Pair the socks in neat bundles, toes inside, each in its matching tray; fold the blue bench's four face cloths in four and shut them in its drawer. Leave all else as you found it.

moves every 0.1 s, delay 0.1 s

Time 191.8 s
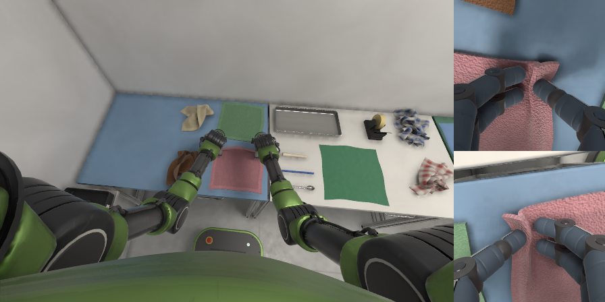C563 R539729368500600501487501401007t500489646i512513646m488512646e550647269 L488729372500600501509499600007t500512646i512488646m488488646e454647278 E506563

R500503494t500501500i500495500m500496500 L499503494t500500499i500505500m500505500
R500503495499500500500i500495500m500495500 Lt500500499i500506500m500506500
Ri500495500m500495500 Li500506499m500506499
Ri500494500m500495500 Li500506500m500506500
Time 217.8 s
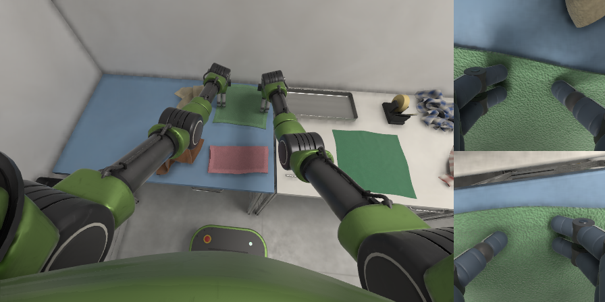C563 R545692415501600500487501401042t500470645i512528646m488529646e549618313 L493692424501600500508500600042t500530645i512471646m488471646e467611327 E506563

hold
Rt500504500i500497500m500496500 Lt500496500i500504500m500504500
Rt500505500i500496500 Lt500495500i500505500
Lm500505500
Rt500505500i500496500m500496500 Lt500495500i500505500m500504500
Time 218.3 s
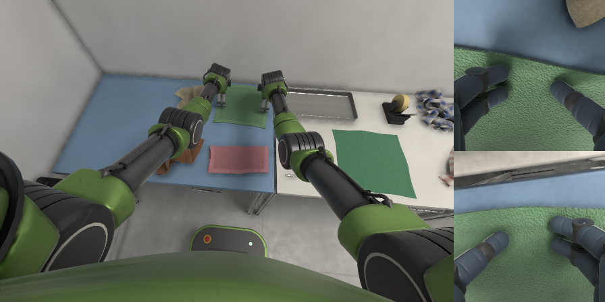C563 R545692415501600500487500401038t500472645i512527646m488527646e549618313 L493692424501600500508500600038t500528645i512473646m488473646e467610327 E506563

Rt500505500i500496500m500496500 Lt500495500i500504500m500504500
Rm500496500 Li500504500m500504500
Rt500505500i500496500m500496500 Lt500495500i500504500m500504500
Rt500504500m500496500 Lt500496500i500504500m500504500
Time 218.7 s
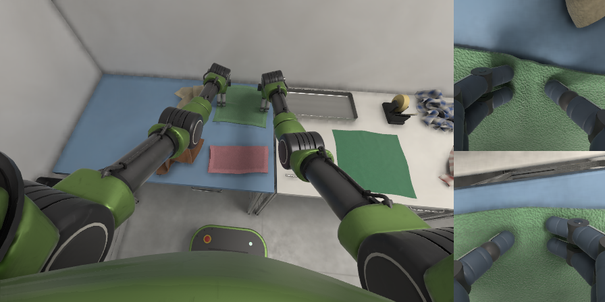C563 R545692415501600500487501401029t500478645i512523646m488523646e549618313 L493692424501600500508500600028t500523645i512478646m488477646e467610327 E506563

Rt500504501i500497501m500496501 Lt500496500i500504500m500504500
Rt500504501i500497501m500496501 L499503497t500496500
Rt500505500i500497501m500496500 Lt500496501i500503501m500504501
Rt500506500i500496501m500495500 Lt500496501i500503501
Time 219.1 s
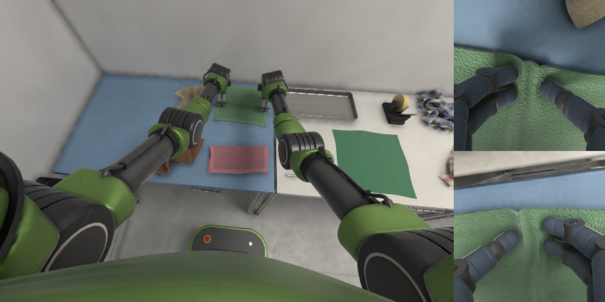C563 R545691415501600501487501401021t500482646i512520646m488520647e549618313 L493692424501600500508500600020t500519645i512482646m488481646e467610327 E506563

Rt500506500i500495500m500494500 Lt500495500i500504500m500504500
Rt500505500i500495500 Lt500494500i500505500m500505500
Rt500506500i500495500m500495500 Lt500494500m500505500
Rt500506500i500495500m500494500 Lt500495500i500504500m500505500
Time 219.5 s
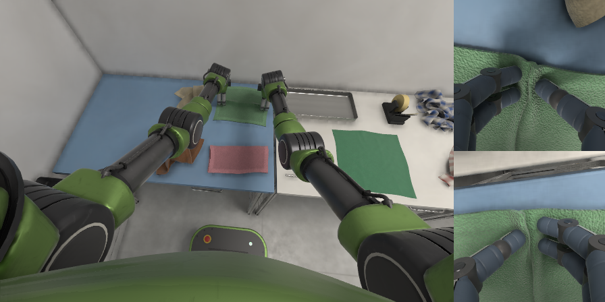C563 R545692415501600501487501401010t500488646i512515646m488515647e549618313 L493692424501600500508500600011t500513646i512485646m488485646e467610327 E506563

Rt500506500 Lt500495500i500504500m500505500
Rt500501499i500495500m500494499 Lt500499499i500504500m500505500
Ri500495500m500493499 Lt500499499i500505500m500506500
Ri500495500m500493499 Li500505500m500506499
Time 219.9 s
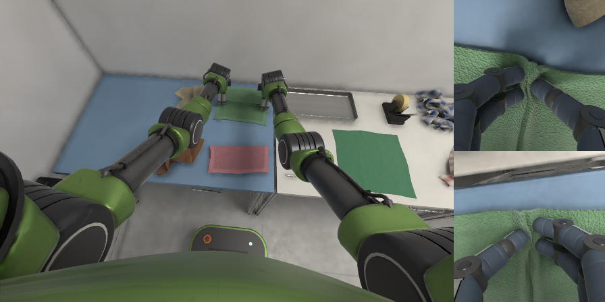C563 R545691416501600501487501401004t500490647i512511647m488512648e549618313 L493691424501600500508500600005t500510646i512487647m488489647e467610327 E506563

Ri500495500m500493499 Li500505500m500501500
Ri500495500m500498499 Lt500498500i500503500
Ri500495500 L499504498t500487494i500509496m500511495
Rt500508496i500496498m500493497 Lt500476487i500518491m500520491
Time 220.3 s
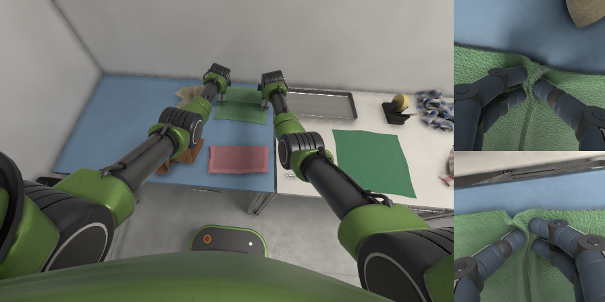C563 R545691416501600501487501401003t500488646i512507647m488509647e549618313 L493691424501600500508500600005t500512646i512490647m488490647e467610327 E506563

Rt500520490i500487494m500484493 Lt500468479i500525486m500527485
Rt500530482i500479488m500476488 Lt500469480i500523487m500525486
Rt500532480i500477487m500475486 Lt500470481i500523488
hold
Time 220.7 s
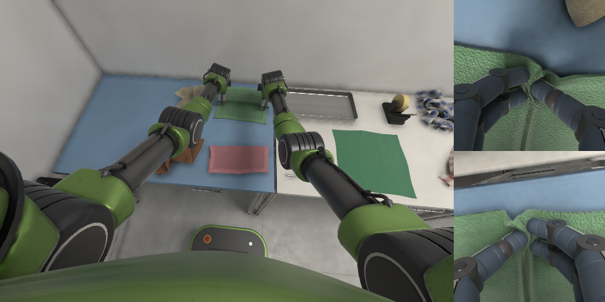C563 R545692415501600501487501401000t500490645i512506645m488506646e548618313 L493692424501600500508500600000t500509645i512492645m488492646e467610327 E506563

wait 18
R501496497 L499496497
R501489497 L499489496
R500482498 L499482496
R500476498 L498476495
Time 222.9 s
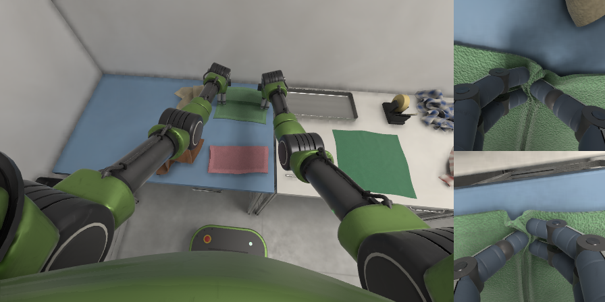C563 R545691415500600500487500401000t500490645i512506645m488506646e548619312 L493691423501600500508500600000t500509645i512492646m488492646e467611326 E506563

R500473497 L498473495
R500472497 L498473494
R500471497501500500500 L499471495501500500500
R500469496 L499469494502500500500
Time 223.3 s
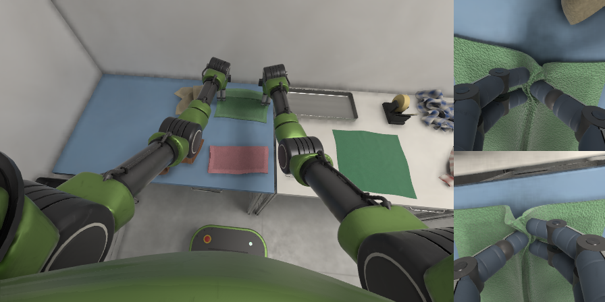C563 R545683414500600500487501401000t500490645i512506645m488506646e549620310 L493683422501600500508500600000t500509645i512492646m488492646e465616322 E506563

R500466495502500500500 L499466493503500500500
R500464494503500499500 L498464491503500500500
R499465493503500499500 L498465491503500500500
R499468492503500499500 L498467490503500500500
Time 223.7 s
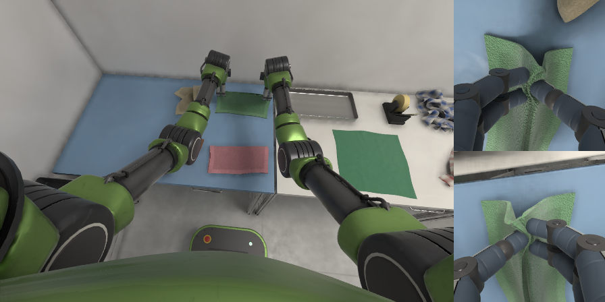C563 R544673413501600503487503401000t500490645i512506645m488506646e549623308 L492673420501600503508497600000t500509645i512492646m488492646e465621318 E506563

R500472493503500500500 L498471490503499500500
R500475493503501500500 L499475490503499500500
R500479492503502500500 L499479490503499500500
R499481491503502500500 L499481490503499500500
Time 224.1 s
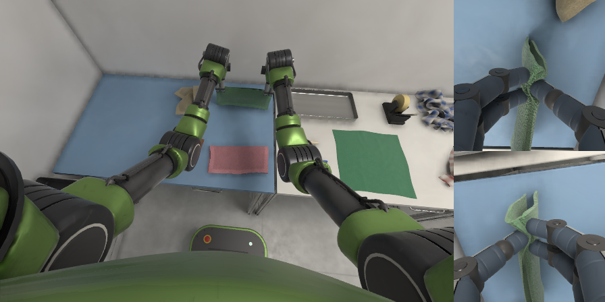C563 R544663411501600506487506401000t500490645i512506645m488506646e548625305 L492663418501600506508494600000t500509645i512492645m488492646e464624315 E506563

R499483490503502500500 L498484489503499500500
R499485491503502500500 L498486489
R500491493 L499490492502499500500
R500495495
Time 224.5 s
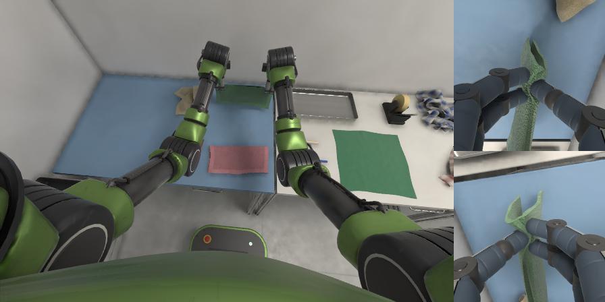C563 R544657409501600510484510402000t500490645i512506645m488506646e548627303 L492657415501600510507490599000t500509645i512492645m488492646e464627312 E506563

hold
hold
hold
hold
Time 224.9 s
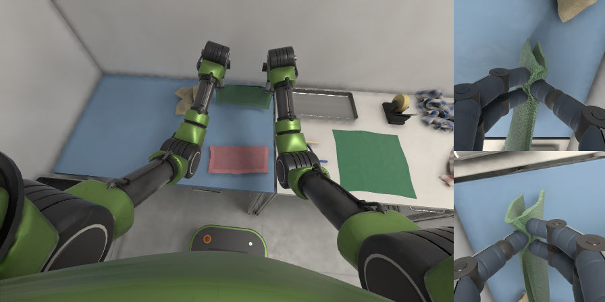C563 R544656408501599510484510402000t500490645i512506645m488506646e548628302 L492656414501599510506490599000t500509645i512492645m488492646e464627311 E506563

hold
hold
L499499499
hold
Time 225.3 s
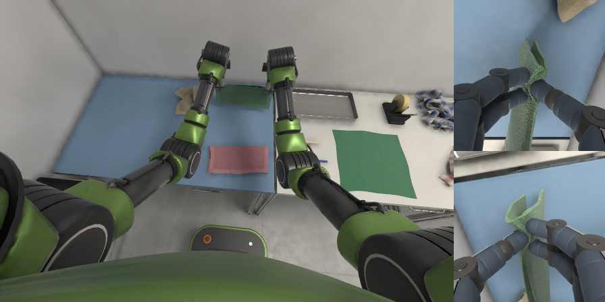C563 R544656408501599510484510402000t500490645i512506645m488506646e548628302 L492656414501599510506490599000t500509645i512492645m488492646e464627311 E506563

hold
hold
hold
hold
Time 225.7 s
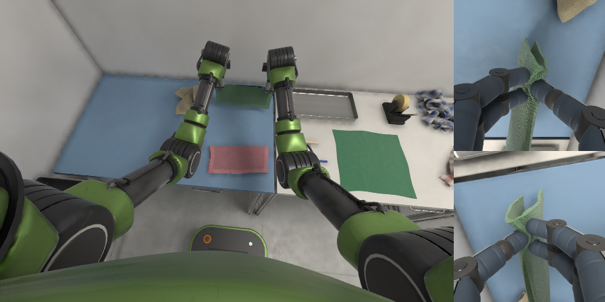C563 R544656408501599510484510402000t500490645i512506645m488506646e548628302 L492656414501599510506490599000t500509645i512492645m488492646e464627311 E506563

hold
hold
hold
hold
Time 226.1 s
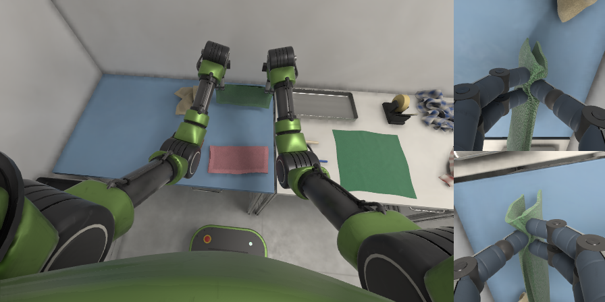C563 R544656408501599510484510402000t500490645i512506645m488506646e548628302 L491656414501599510506490599000t500509645i512492645m488492646e464627311 E506563

hold
hold
hold
hold
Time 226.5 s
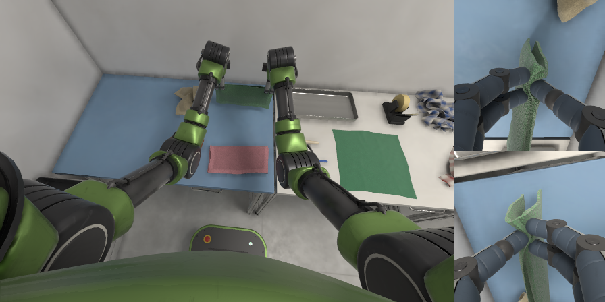C563 R544656408501599510484510402000t500490645i512506645m488506646e548628302 L491656414501599510506490599000t500509645i512492645m488492646e464627311 E506563

hold
hold
hold
hold
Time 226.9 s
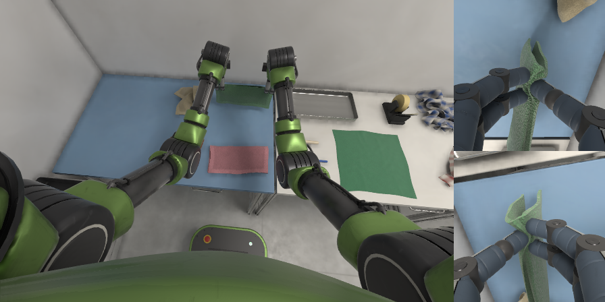C563 R544656408501599510484510402000t500490645i512506645m488506646e548628302 L491656414501599510506490599000t500509645i512492645m488492646e464627311 E506563

R500505494502500499500 L499505494502500499500
R500511489504500499500 L498511489504500499500
R499517483506500499500 L498517483505500499500
R498519479507500499500 L497520478506500500500
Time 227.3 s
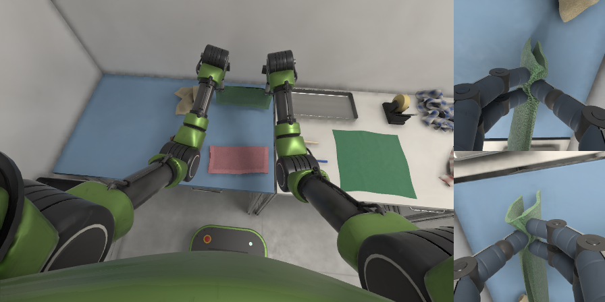C563 R544658406502599513484513402000t500490645i512505645m488506646e548629300 L491658412502599513506487599000t500509645i512492645m488492646e463629309 E506563

R497523474508500499500 L497523473508500500500
R497526469509500499500 L496526469509500499500
R497529464509500499500 L496529465510500499500
R496531461510500499500 L495531461510500499500
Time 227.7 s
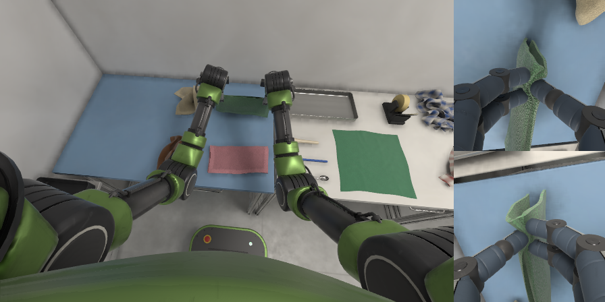C563 R543666399503598521484522404000t500490645i512505645m488506646e548637289 L490666404503598521506479598000t500510645i512492645m488493646e460637298 E506563

R496531459510500499500 L495532458510500499500
R496531458510500499500m500477487 L495531457510500499500m500524487
R496529458511500499500 L495530458510500499500
R496528458511500499500 L495528458511500499500
